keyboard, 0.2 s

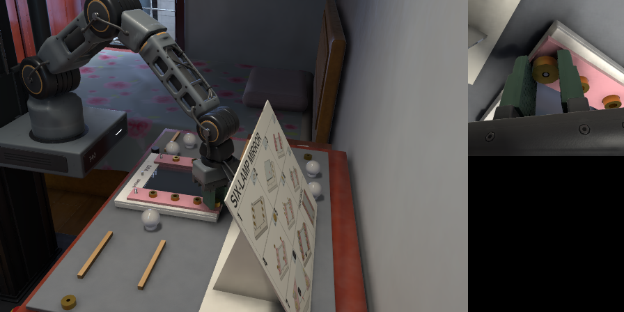R -14 546 800, 0 100 0, -82 0 -58, 24. Base. Camera 599, 3 47 88, 100 -6 0

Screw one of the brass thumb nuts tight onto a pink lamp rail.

> x10
